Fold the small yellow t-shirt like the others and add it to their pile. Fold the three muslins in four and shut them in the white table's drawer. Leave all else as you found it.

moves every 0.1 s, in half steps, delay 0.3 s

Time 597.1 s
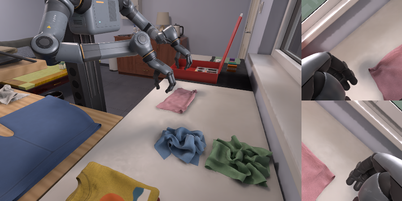C528 R515572421500600500594500465033t517522624i526572625m506572625r485572621e401529407 L550573503499600500411499545033t517478624i526429625m506428625r485428621e492526600

B452500500
B462500500
B475500500
B489500500
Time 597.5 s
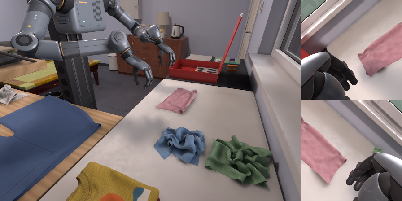C528 R491572431500600500594500465033t517522624i526572625m506572625r485572621e378529417 L527573513500600500411500545033t517478624i526429625m506428625r485428621e470526610

hold
hold
hold
hold
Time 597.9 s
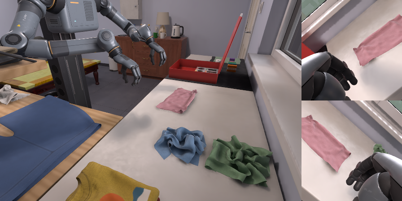C528 R482572435500600499594500465033t517522624i526572625m506572625r485572621e372529419 L518572517500600500411500545033t517478624i526429625m506428625r485428621e463526613

hold
hold
hold
hold
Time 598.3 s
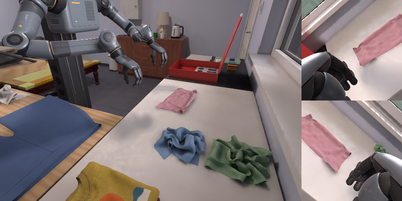C528 R483572434500600500594500465033t517522624i526572625m506572625r485572621e372529419 L519573516500600500411500545033t517478624i526429625m506428625r485428621e464526613

R500508500e500508500 L500508500e500508500
R498522501e500524500 L498522501e500524500
R498540501e500538500 L498540501e500538500
R500550500e499544503 L500550500e497544499
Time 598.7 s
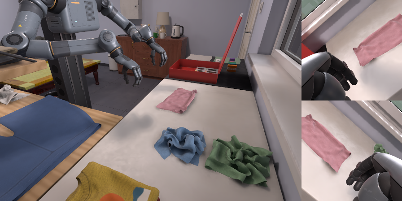C528 R483572434500600500594500465033t517522624i526572625m506572625r485572621e372530419 L519573516500600500411500545033t517478624i526429625m506428625r485428621e464527613

R502548499e499542503 L502548499e497544499
R500542500e500540500 L500542500e499542498
R498540501e500540500 L500540500e500540500
R500532500e502538499 L500532500e503536501
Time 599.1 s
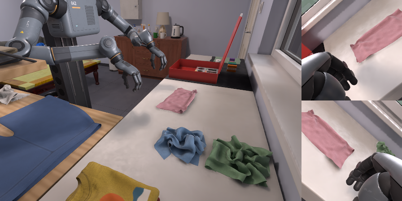C528 R483582434500600500594500465033t517522624i526572625m506572625r485572621e372539420 L519583517499600500411500545033t517478624i526429625m506428625r485428621e463536613

R500518500e501528497 L500516500e504526502
hold
hold
hold
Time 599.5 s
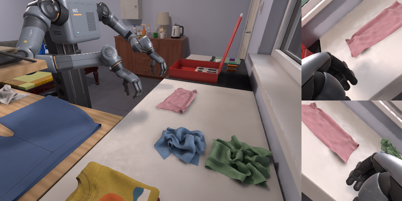C528 R483590434500600500594500465033t517522624i526572625m506572625r485572621e372546420 L519590516500600500411500545033t517478624i526429625m506428625r485428621e463543613

hold
L471510487493502488500
L441518475487504475500t500499500
L427518472485504472500
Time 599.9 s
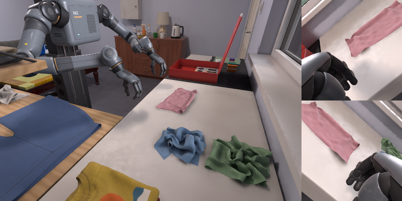C528 R483589434500600500594500465033t517522624i526572625m506572625r485572621e372546419 L519590517500600500411500545033t517478624i526429625m506428625r485428621e464543613

L427516472483506473500m500501500r500501500
L429518471483506473500
L429520471485504472500i500501500e438536502
L429522471484504470500e441532498
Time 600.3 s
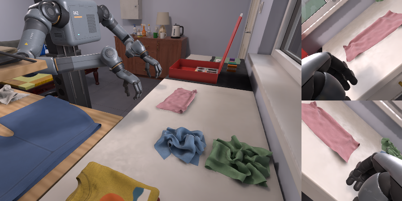C528 R483589434500600500594500465033t517522624i526572625m506572625r485572621e372547419 L507593511516598491414519547032t517478624i526429625m506428625r485428621e452551615

L432522469483506473500
L452530466485504474500
L476540463486502476500t500499500
L486544462486500476500e488522465
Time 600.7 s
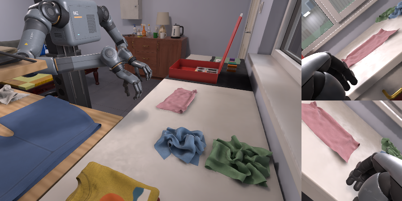C528 R483590434500600500594500465033t517522624i526572625m506572625r485572621e372547419 L492597504536591478422542547031t517477624i526430625m506429625r485429621e439559615

L486544462486500476500i500501500m500501500r500501500e500520461
L485542460484500477500e505518455
L485542460485500479500
L486542462487500478500
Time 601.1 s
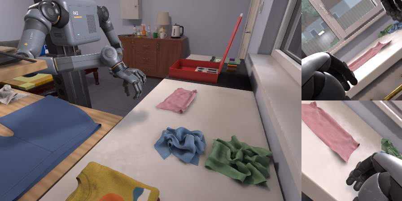C528 R483589434500600500594500465033t517522624i526572625m506572625r485572621e372547419 L487605496552579469433561542031t517477624i526430625m506429625r485429621e435564607

L488540465488500479500
L491524477492502486500
hold
hold
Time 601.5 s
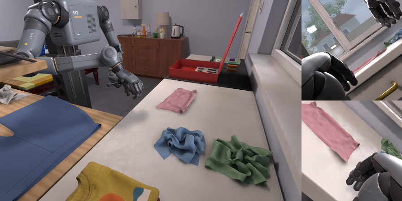C528 R483590434500600500594500465033t517522624i526572625m506572625r485572621e372547419 L484614487565565461445576534030t517477624i526431625m506430625r485430621e436568595

hold
hold
hold
L502500499
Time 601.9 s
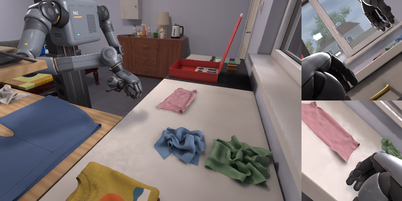C528 R483590434500600500594500465033t517522624i526572625m506572625r485572621e372547419 L484616485567561458448579532030t517477624i526431625m506430625r485430621e437568593

hold
L502500499
hold
hold
hold
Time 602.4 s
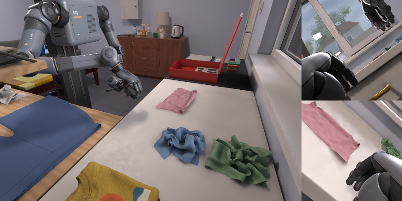C528 R483590434500600500594500465033t517522624i526572625m506572625r485572621e372547419 L484616485567561459448579533030t517477624i526431625m506430625r485430621e437568593

L506506494
L512512488
L514514485
L514514485
L512514486
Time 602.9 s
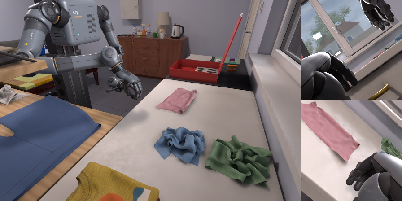C528 R483590434500600500594500465033t517522624i526572625m506572625r485572621e372547419 L485617484567561459448579533030t517477624i526431625m506430625r485430621e438568591

L512514486
L515514486
L517514490
L517514490
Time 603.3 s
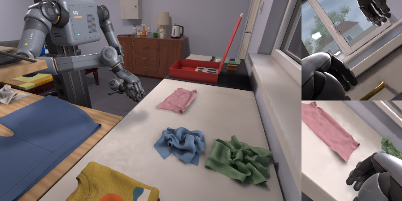C528 R483590434500600500594500465033t517522624i526572625m506572625r485572621e372547419 L488621480567561459448579532030t517477624i526431625m506430625r485430621e439569586

L515514491
L515514491499500503500
L517514490
L517514490500500500500
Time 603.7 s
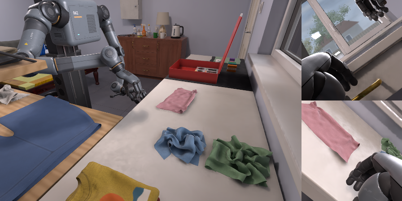C528 R483590434500600500594500465033t517522624i526572625m506572625r485572621e372547419 L492624478567561459448579533030t517477624i526431625m506430625r485430621e441568582

L514514492
L509508495
hold
hold
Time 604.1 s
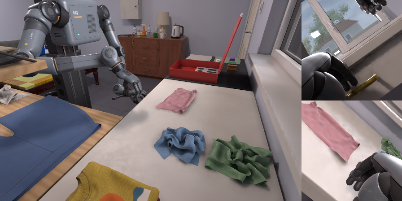C528 R483590434500600500594500465033t517522624i526572625m506572625r485572621e372547419 L496627476567561458448579532030t517477624i526431625m506430625r485430621e442568577

Lt500498500i500503500m500504500r500503500
Lt500497499i500502499m500502499r500504500
Lt501485496i499508498m500505498
Lt500497500i500502500m500502500
Lt500491498i500505499m500503499r500501500
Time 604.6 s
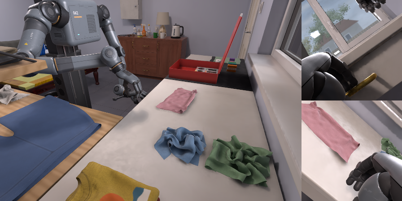C528 R483590434500600500594500465033t517522624i526572625m506572625r485572621e372547419 L496627476567562458448579532026t517475623i525433624m506433625r486432621e442568576

Lt499506502i500498501m500500501
Lt500498500i500501500m500501500r500504500
Lt501488497i499507499m500504499
Lt500499501i500502501m500503500
Lt500494498i500503499m500503499
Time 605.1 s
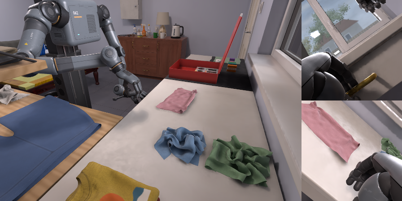C528 R483590434500600500594500465033t517522624i526572625m506572625r485572621e372547419 L496627476567562458448579532017t517469623i525436624m506435624r486435621e442568576

Lt502484493i499509496m500505498r500503500
Lt503476489i499514494m500508497
Lt503477490i499515495m500507498r500505500
Lt503476489i499516494m500506499
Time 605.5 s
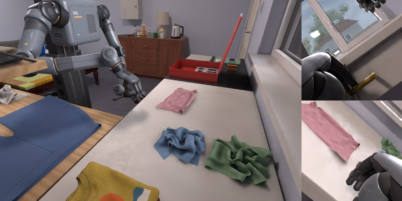C528 R483590434500600500594500465033t517522624i526572625m506572625r485572621e372547419 L496627476567562459447579532004t517461621i525440623m506440623r486438621e442568576

L497494499t503476488i499517493m500506498r500503500
Lt504475488i499518493m500506498r500503500
Lt504475487i498518492
Lt504475487m500505498r500502500
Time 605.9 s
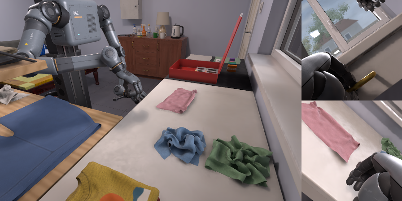C528 R483590434500600500594500465033t517522624i526572625m506572625r485572621e372547419 L496628476567562459447578532000t517457620i524442623m506445622r487443621e442568576

Lt504474487i498519492m500506498r500502500
hold
hold
Lt504473486i498520491m500506497r500502500
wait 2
L494492501
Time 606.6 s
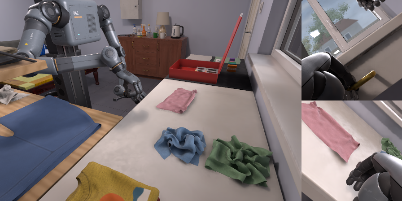C528 R483590434500600500594500465033t517522624i526572625m506572625r485572621e372547419 L497628476567562459447578532000t517456621i524444624m506448622r487448621e442568576

L489492502
L484490505
L481490507t505473485i498519491m500506497r500506497
L475490508
L471490510
L469490511
L468490512
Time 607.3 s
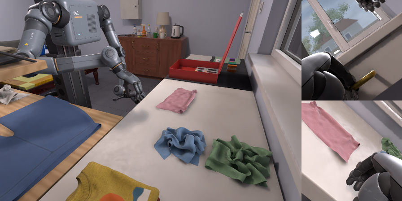C528 R483590434500600500594500465033t517522624i526572625m506572625r485572621e372547419 L495628476567562459447578532000t517456621i524444624m506448623r487449621e442568577

L464490514
L458490516
L456490517
L456490517
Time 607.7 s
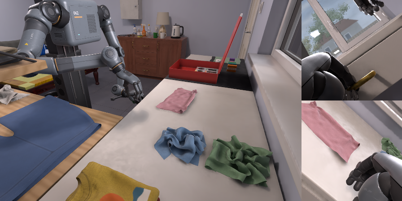C528 R483590434500600500594500465033t517522624i526572625m506572625r485572621e372547419 L491628478567562459447578533000t517456621i524444624m506448623r487449620e439569580

L458490516
L458490516
L456490517
L456490517
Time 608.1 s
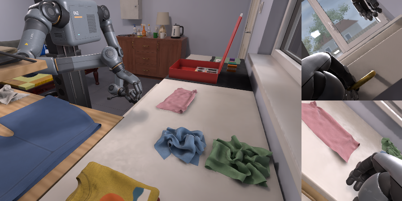C528 R483590434500600500594500465033t517522624i526572625m506572625r485572621e372547419 L484629481567562459447578533000t517456621i524444624m506448623r487449620e436570584

L456490517
L459490518
L457490519
L457490519
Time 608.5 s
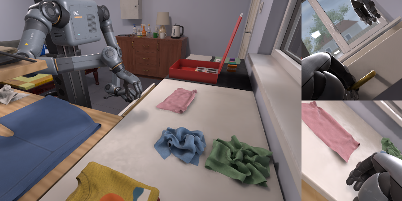C528 R483590434500600500594500465033t517522624i526572625m506572625r485572621e372547419 L477629484566562459447578533000t517456621i524444624m506448623r487449620e433570587

L456490517
L457490519
L457490519
L457490519
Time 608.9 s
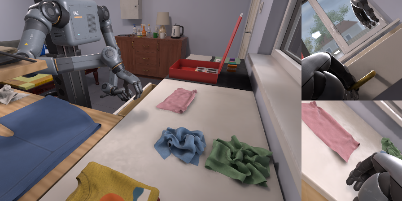C528 R483590434500600500594500465033t517522624i526572625m506572625r485572621e372547419 L470629487566562459447578533000t517456621i524444624m506448623r487449620e430570590

L457490519
L457490519
L457490519
L457490519
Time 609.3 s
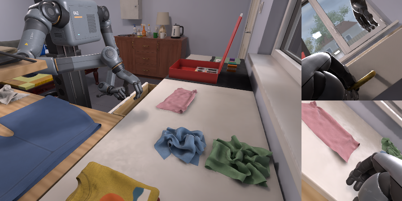C528 R483590434500600500594500465033t517522624i526572625m506572625r485572621e372547419 L463629490566562458447578533000t517456621i524444624m506448623r487449620e427570593

L464490514
L477490509
L487490506
hold
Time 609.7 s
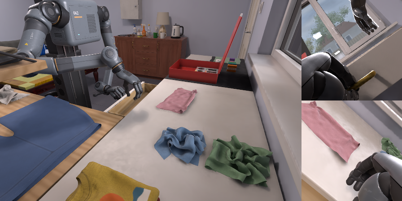C528 R483590434500600500594500465033t517522624i526572625m506572625r485572621e372547419 L457629493566562458447578533000t517456621i524444624m506448623r487449620e424570595

hold
L487490506
L482490509
L479490508
L477490509
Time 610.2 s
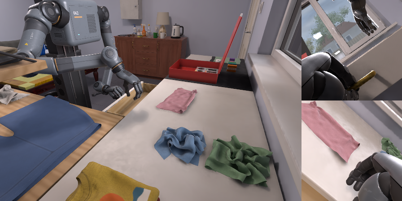C528 R483590434500600500594500465033t517522624i526572625m506572625r485572621e372547419 L456629493566562459447578533000t517456621i524444624m506448623r487449620e424570595

L477490509
L477490509
L478490511
L477490509
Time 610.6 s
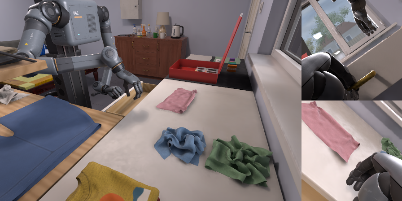C528 R483590434500600500594500465033t517522624i526572625m506572625r485572621e372547419 L454629494566562459447578533000t517456621i524444624m506448623r487449620e423570595

L477490509499498498500
L480490510
L480490510
L477490509
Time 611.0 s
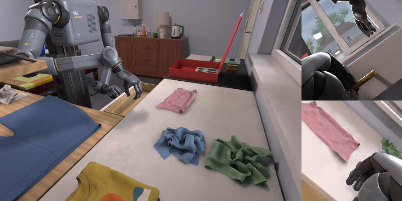C528 R483590434500600500594500465033t517522624i526572625m506572625r485572621e372547419 L451629495567562459447578533000t517456621i524444624m506448623r487449620e422570596

L477490509
L478490511
L478490511
L477490509
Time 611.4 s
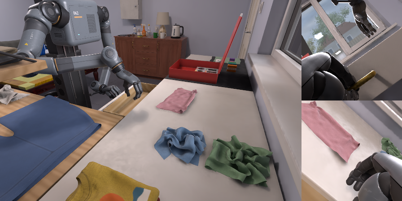C528 R483590434500600500594500465033t517522624i526572625m506572625r485572621e372547419 L449629496567562459447579532000t517456621i524444624m506448623r487449620e421570596

L477490509
L477490509
L478490511
L478490511
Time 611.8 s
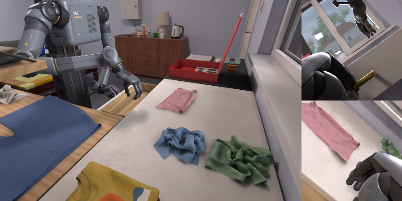C528 R483590434500600500594500465033t517522624i526572625m506572625r485572621e372547419 L447629497567562459447579532000t517456621i524444624m506448623r487449620e419570597

L477490509
L477492509499500498500
L477492509
L477490509
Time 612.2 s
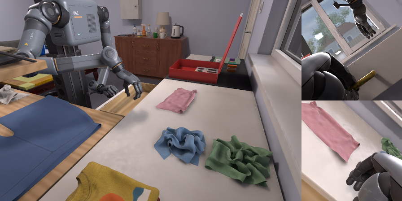C528 R483590434500600500594500465033t517522624i526572625m506572625r485572621e372547419 L444629498567562459447579532000t517456621i524444624m506448623r487449620e418570598

L477490509499500498500
L479492508
L479492508
L477492509
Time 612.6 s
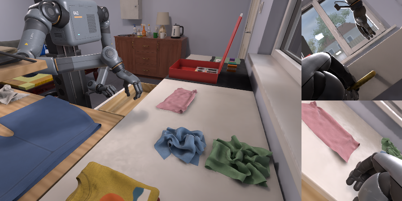C528 R483590434500600500594500465033t517522624i526572625m506572625r485572621e372547419 L442629499567562459447579532000t517456621i524444624m506448623r487449620e417570598

L477492509
L482492509
L485492507
hold
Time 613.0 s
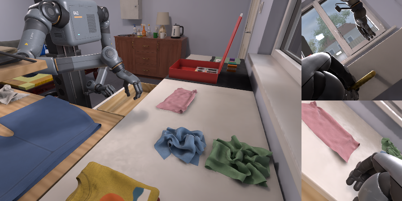C528 R483590434500600500594500465033t517522624i526572625m506572625r485572621e372547419 L440629500567561459448579532000t517456621i524444624m506448623r487449620e416570598

hold
L498498501
hold
hold
Lr500502499
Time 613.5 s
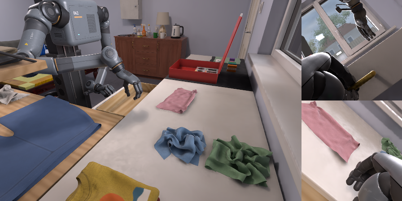C528 R483590434500600500594500465033t517522624i526572625m506572625r485572621e372547419 L439629500567561459448579532000t517456621i524444624m506448622r487449620e417570598

L500500500t504474486
hold
hold
Lt504476486
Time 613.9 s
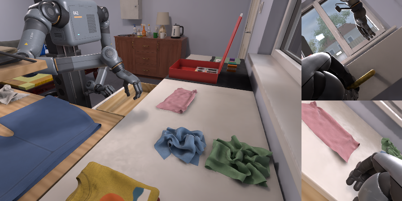C528 R483590434500600500594500465033t517522624i526572625m506572625r485572621e372547419 L440630500568561458448579532000t517454620i524446623m506449622r487452619e417570598

L500500500i499517493
Li499516493
Lt504477486
Lt504478485
Lt503479486i499515493m500504498
